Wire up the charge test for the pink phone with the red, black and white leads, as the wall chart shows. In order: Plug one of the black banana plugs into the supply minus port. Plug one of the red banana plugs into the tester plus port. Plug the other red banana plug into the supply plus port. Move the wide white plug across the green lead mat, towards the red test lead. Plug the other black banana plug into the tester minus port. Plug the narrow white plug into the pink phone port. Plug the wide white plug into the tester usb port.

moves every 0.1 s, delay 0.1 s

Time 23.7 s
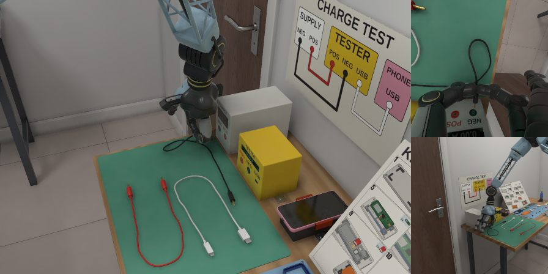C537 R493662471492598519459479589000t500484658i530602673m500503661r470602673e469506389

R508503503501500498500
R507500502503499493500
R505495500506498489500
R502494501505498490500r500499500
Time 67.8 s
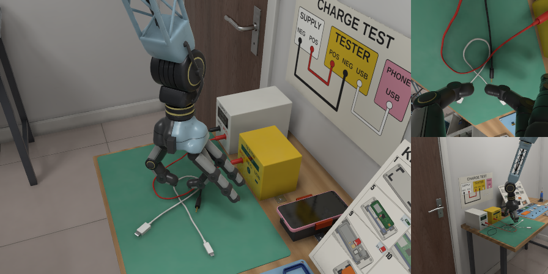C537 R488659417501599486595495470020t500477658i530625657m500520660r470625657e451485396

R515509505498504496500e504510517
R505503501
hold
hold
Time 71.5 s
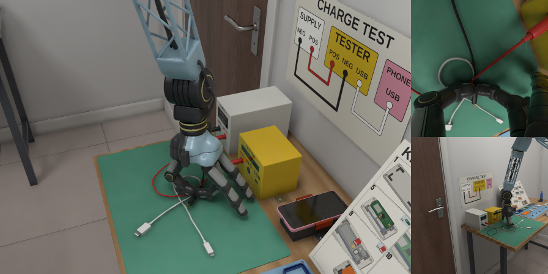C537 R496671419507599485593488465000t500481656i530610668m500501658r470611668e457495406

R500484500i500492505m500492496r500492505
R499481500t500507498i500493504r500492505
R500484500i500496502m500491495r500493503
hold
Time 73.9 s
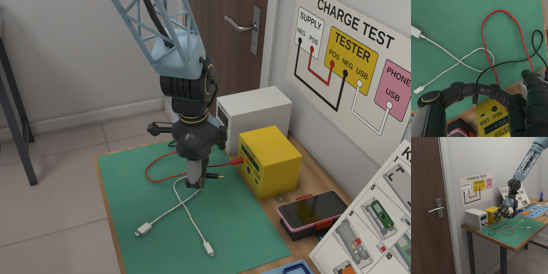C537 R498656423507598517514482597000t500483658i530597676m500503660r470595676e460496349

R510508504502466502500
R512510504501468502500
R514511505501477501500e516539484
R516512507500488501500
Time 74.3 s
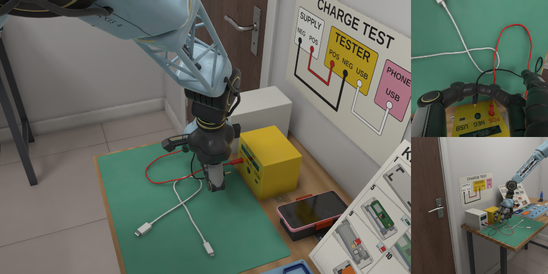C537 R501659425496598520469480593000t500483658i530597676m500503660r470595676e467514333

R512508505500496500500
R507504503
hold
hold
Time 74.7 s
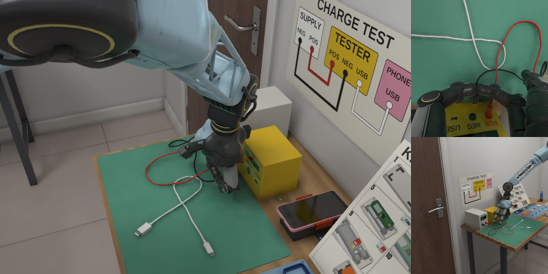C537 R506662427493598519459479589000t500483658i530597676m500503660r470595676e471522332

hold
hold
R500500500
hold
hold
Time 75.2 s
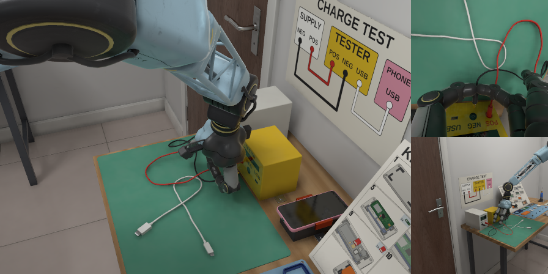C537 R506662427493598519459479589000t500483658i530597676m500503660r470595676e471522332

R505501502500499500500
R511501504500498500500
R515502506500497500500
R514502506
R512502505500499500500
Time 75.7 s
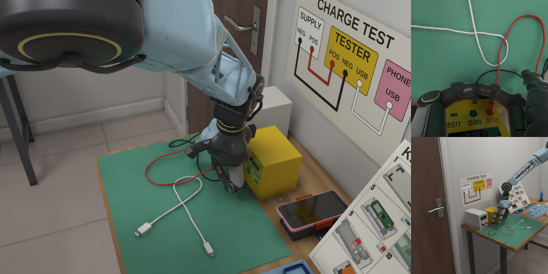C537 R511663428493598519456479588000t500483658i530597676m500503660r470595676e473525334

R509502503
R506500502502500497500
R506497501504501493500
R505494501504501491500e492486494
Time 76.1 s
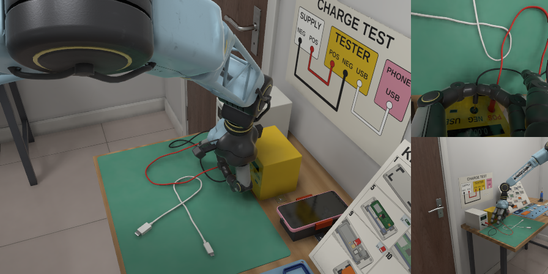C537 R513664429494598520456479587000t500483658i530597676m500503661r470595676e472525334

R505492501504501491500e492486496
Re495490498
hold
R502498501501500499500
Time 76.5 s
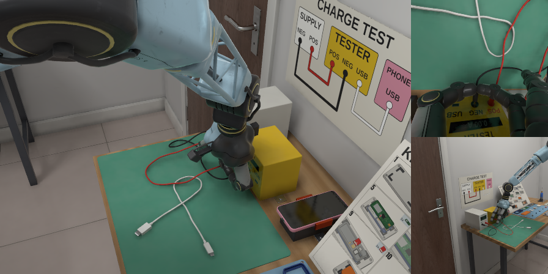C537 R514662429503597524456480587000t500483659i530597676m500503661r470595676e471521333

hold
R502498501
hold
hold
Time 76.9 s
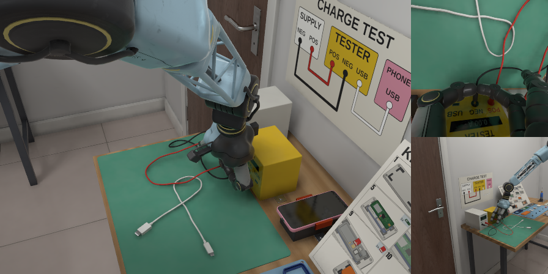C537 R514662429503597525456479587000t500483659i530597676m500503661r470595676e470521333

R504498502
R506497504
R509497505
R509497505
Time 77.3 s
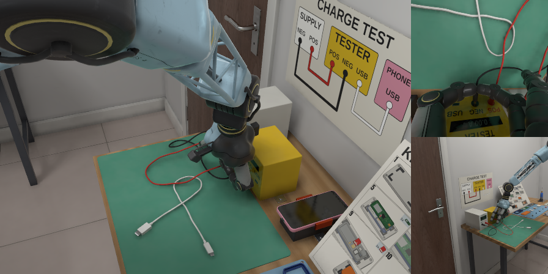C537 R515662429503597525456479587000t500483659i530597676m500503661r470595676e471522333

R511497505
R514496506
R514496506
hold
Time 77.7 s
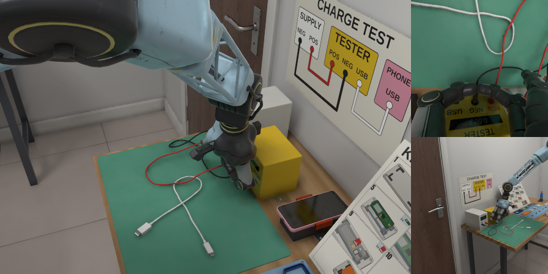C537 R515662430503597524456479587000t500483659i530597676m500503661r470595676e471522333

hold
hold
R503500502
R498501499
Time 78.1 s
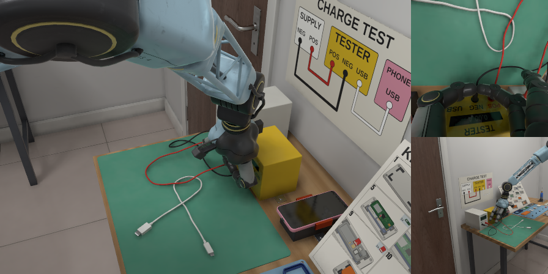C537 R516661430503597525456479588000t500483659i530597676m500503661r470595676e471522334

R498501499
R498501499
hold
hold
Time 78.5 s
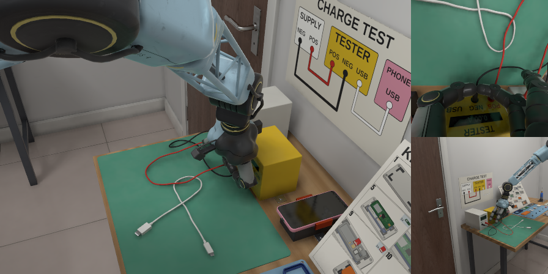C537 R516662430504597525456479587000t500483659i530597676m500503661r470595676e471521334

Ri500502499m500492494r500503499
Rt500503497i500513493m500501497r500514493
Rt500499499i500517490m500511499r500521487
Rt500497499i500523484m500514500r500523484
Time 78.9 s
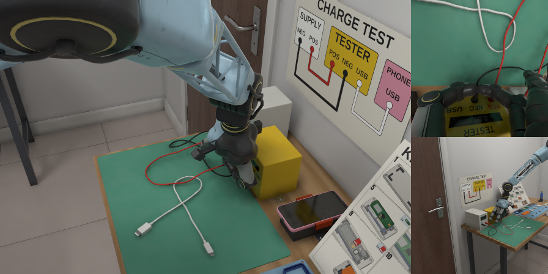C537 R516662430504597525455479587000t500483658i530604672m500505659r470603673e471521333

Rm500512501r500516489
Rr500509493
Ri500504496r500505496
Ri500502498
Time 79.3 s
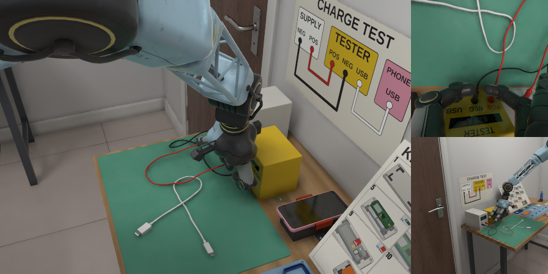C537 R516662430504597525455479587014t500481657i530623659m500517660r470622659e471521333

Ri500502498r500505496
Ri500504496
Rr500502498
hold
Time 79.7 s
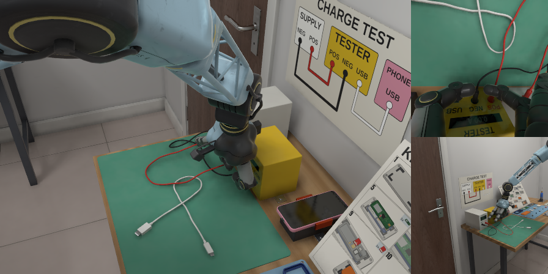C537 R516662430504597525455479587015t500480657i530622659m500518660r470625657e471521333

hold
R494490498t500497500m500503500
R487481494500502500500
R474478487500509500500e480465498
R465485480499518500500e475454507
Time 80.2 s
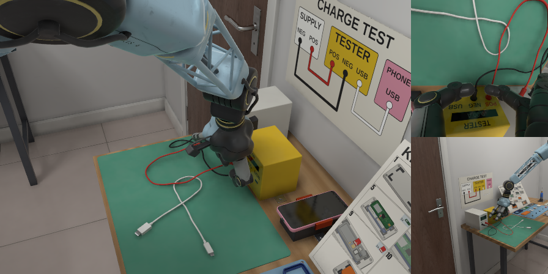C537 R513657428505597525457479588019t500478657i530622660m500520660r470625657e469517333

R469492474499526500500
R480496472499530501500
R489499470499532501500
R493500470499532501500
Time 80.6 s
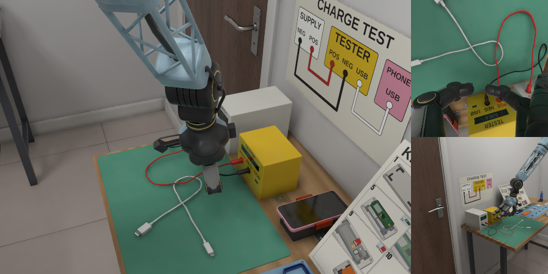C537 R502654416514597520497480598020t500477657i530622660m500521660r470625657e457495342

R494499470499532501500
R496499470499532501500e485475534
R497500469499533501500e487479533
R496500469499533500500e488483530
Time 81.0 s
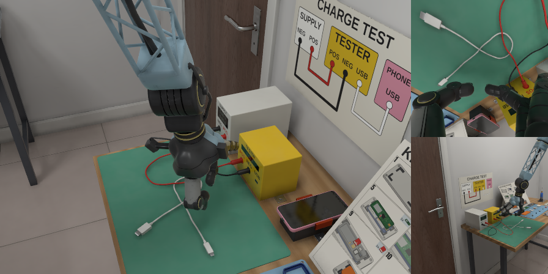C537 R500654406519597513535481592020t500477657i530622660m500521660r470625657e452486353

R496500469499534500500e491487526
R495505469499535501500e496494521
R496509469499537502500e503500516
R497517475498532502500
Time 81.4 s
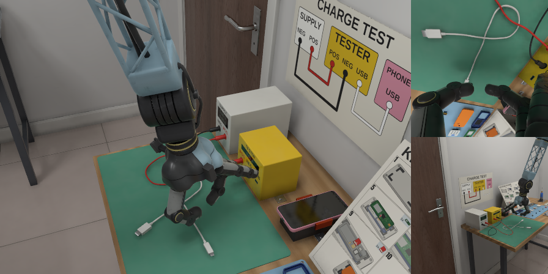C537 R498655393521598503574482565020t500477657i530622660m500521660r470625657e448480363

R499524486498523503500
R499524496498513503500
R500513500
hold
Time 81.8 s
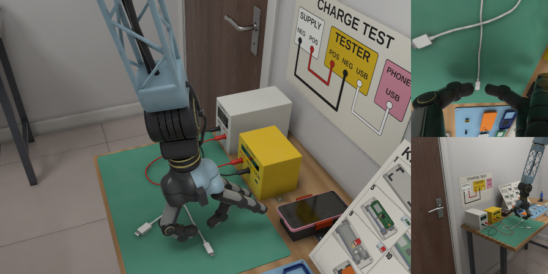C537 R498664387517598495590486541020t500477657i530622660m500521660r470625657e454486367

hold
hold
R502508502500500500500
R503515503500501500500
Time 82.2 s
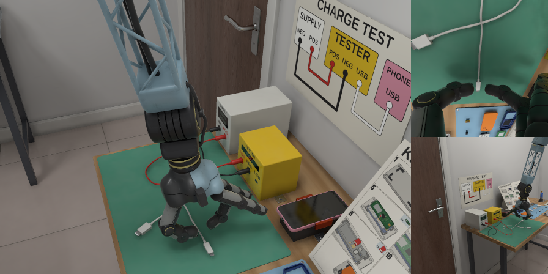C537 R498664388517598494590486541020t500477657i530622660m500521660r470625657e455487368

R504519503
R503516502
R501512500
R501509500500500499500
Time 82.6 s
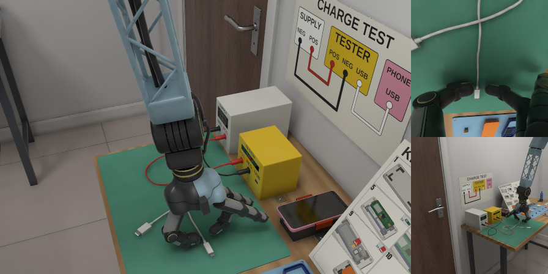C537 R499671388517598494591487540020t500477657i530622660m500521660r470625657e460492370

R500505500
Rt500499502
R501503501
hold
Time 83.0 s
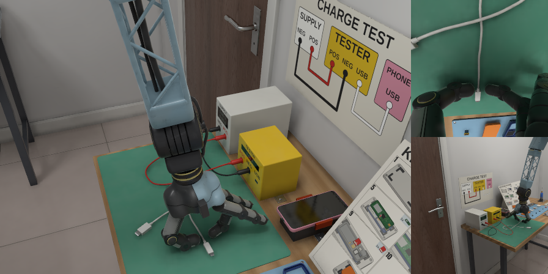C537 R498672388517598494591486540019t500478655i530622660m500521660r470625657e461493371

Rt500498504
Rt500501503i500503497m500496500
Rt500503502m500495500
Rm500495500
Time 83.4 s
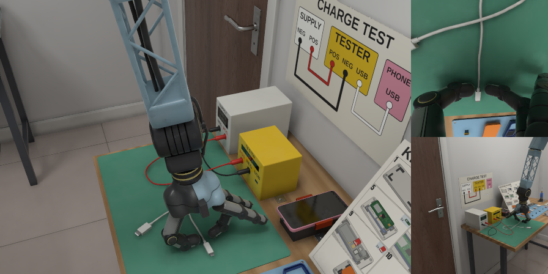C537 R498672388517598494591487540017t500479656i530621660m500519660r470625657e461493371

Rm500495500
Rt500502502m500495500
Rt500502502m500495500
Rt500503502m500495500
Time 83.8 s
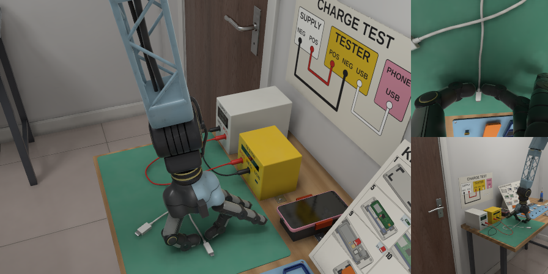C537 R498672388517598494591487540008t500481656i530621660m500512660r470625657e460492371

Rm500495500
Rt500503502m500496500
Rt500504501m500497500
hold
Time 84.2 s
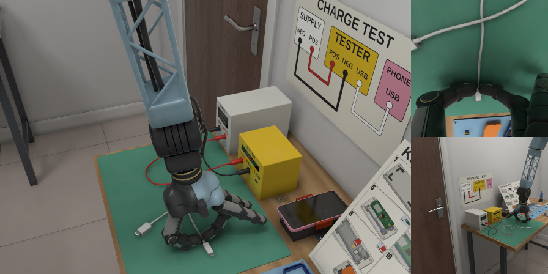C537 R498672388517598494591487540001t500483657i530621660m500507660r470625657e460492371

Rt500504501
R503501501
R502497501t500503502
R502493501t500500501m500497499
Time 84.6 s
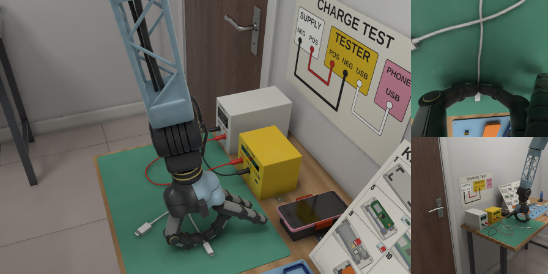C537 R499671388517598494591486540000t500486657i530621660m500507661r470625657e460492371

R501487501t500502499i500501499m500492496r500496504
R500483500t500504498i500496503m500490495r500493506
R500481500t500502498i500493505m500494496r500493506
R499485499t500503499i500494504m500494497r500492506
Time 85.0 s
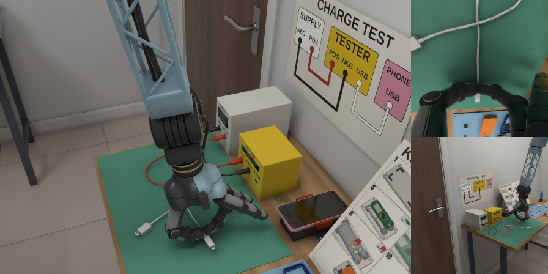C537 R499666389518598494590486540000t500486658i530614666m500505660r470619662e456488370

Ri500498501r500492506
R500498500i500501499r500492506
Rt500503498r500492505
Rr500494504
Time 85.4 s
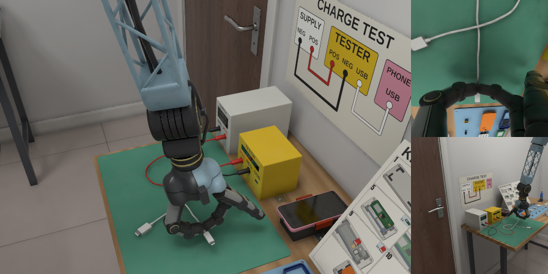C537 R499663388518598494590486540000t500486658i530606671m500505661r470611668e455486370

R500498500500499500500r500495503
R500491500500493501500r500495503
R501483499500485502500r500497502
R505480498500478502500t500504498m500493496r500497501e489495456
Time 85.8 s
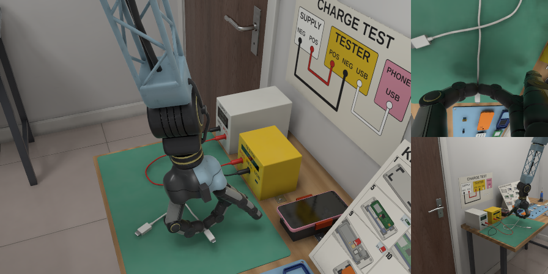C537 R499660389517598496586487549000t500486658i530606671m500505661r470604672e453484365

R509484497500474502500i500504498m500492496r500497501
R511488498501472502500t500505497i500503498m500491494r500497502
R512492497501470502500t500506497m500490494r500494503
R514496496501469502500t500507496i500499500m500489493
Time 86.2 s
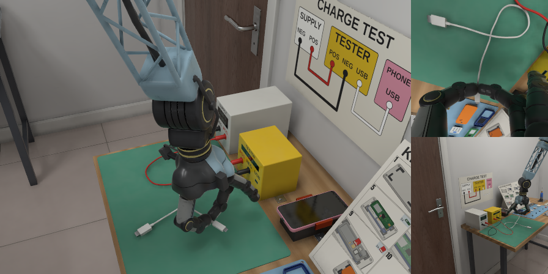C537 R503654388515599502562489578000t500486658i530609670m500505661r470600674e450486346

R516499496502469502500i500497501m500488493r500497501e503526444
R516500497502469502500i500496502r500497501e503530445
R515500496502469501500i500494503e503532449
R516501496501469501500i500493504e504534455
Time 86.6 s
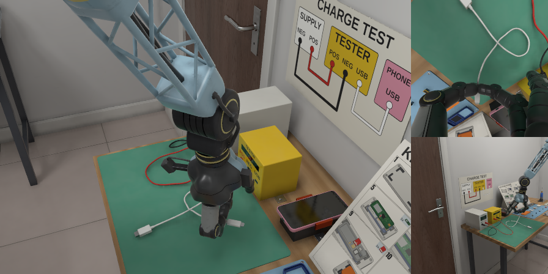C537 R508654387511599509529488595000t500486658i530605671m500505661r470596676e451493330

R518502496500467502500t500508496i500494503
R518502496498465502500i500495502
R518506499492468500500e514527492
R516511502484474497500i500496501e522512523
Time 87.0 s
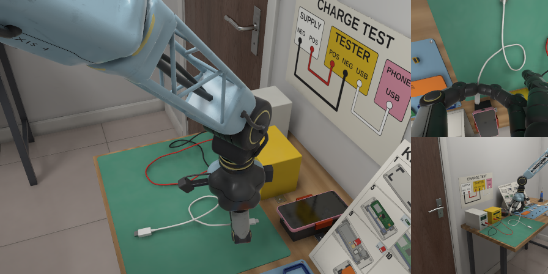C537 R515654385504599511484489598000t500486658i530597675m500505661r470595676e453507314

R516515505481481495500m500488492
R517513506487490496500
R515510505494496497500
R510506502t500507496m500489493
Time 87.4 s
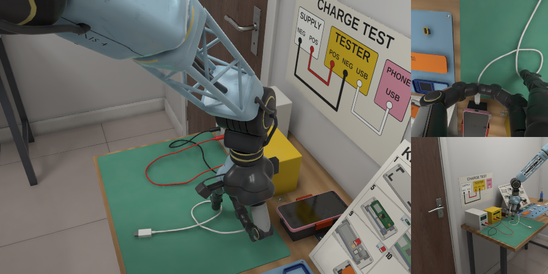C537 R523660386508599493462509592000t500486658i530594676m500505661r470595676e463512326

R504503502499500499500m500490494
Rt500504498i500500501m500493496r500499500
Ri500502499r500502499
Ri500504499r500504498
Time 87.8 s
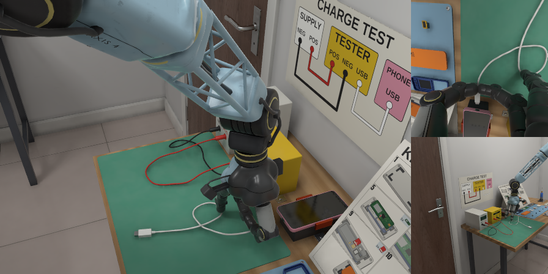C537 R524661387508599492462510592000t500486659i530595676m500505661r470594676e464513327

Ri500504498
hold
Ri500502499r500503499
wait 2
R505500502500500501500
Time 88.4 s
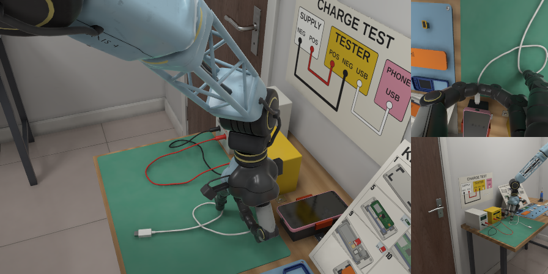C537 R524661387509599492462510592000t500486659i530599674m500505661r470600674e464513327

R510500505500500503500
R513501506501500504500
R513501506501500504500
R510501503
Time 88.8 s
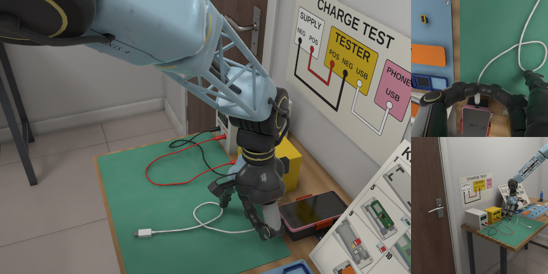C537 R527661389505600493461508592000t500486659i530600674m500505661r470600674e466517328

R507502503
R504502501
R503500501
Rt500505497i500498501m500492495r500498501
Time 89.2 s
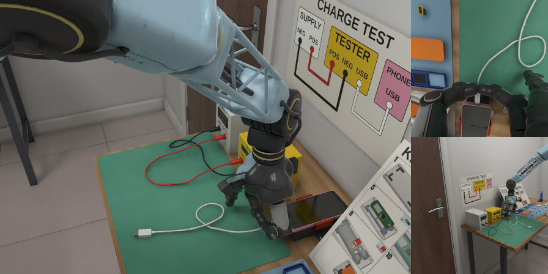C537 R530662389503600493461507592000t500486659i530600674m500505661r470600674e467519328

Rt500506496i500497501m500491494r500496502
Ri500496502m500490493r500496502
Rt500507496m500489493r500496501
Rt500508495i500498501m500488492
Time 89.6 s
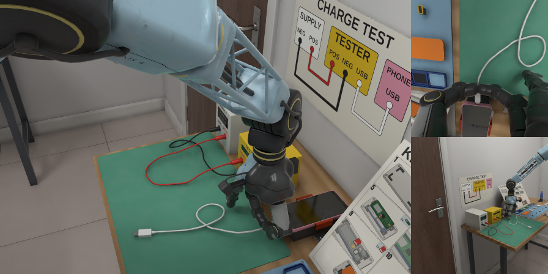C537 R530662389503600493461508592000t500486659i530597675m500505661r470597675e467519328

R502499502501500500500
R503499503502500501500
R505499504i500499500e501507494
R507499505501498500500e502507497
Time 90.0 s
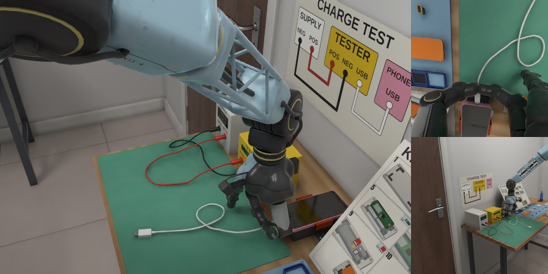C537 R530662390503600494461506592000t500486659i530595676m500505661r470595676e467519328

R509499507501496500500
R510498509501496499500
R509498508500497499500
Rt500507496i500502499m500489493r500501500
